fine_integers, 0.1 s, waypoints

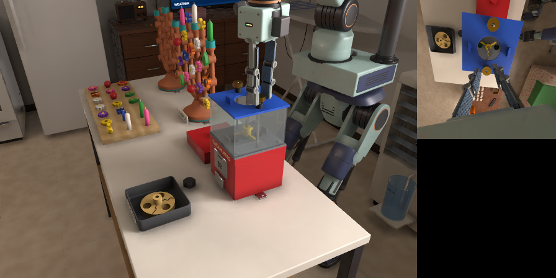R 551 230 275, 1 1 -100, -97 -22 -1, 35. Base. Camera 1033 771 578, -46 -73 -51, -84 55 -3
55139,23041,27546,-24504,19515,-19,3480,0,0,0

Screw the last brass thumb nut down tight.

55131,23069,27499,-28321,13392,-73,3484,20,0,1
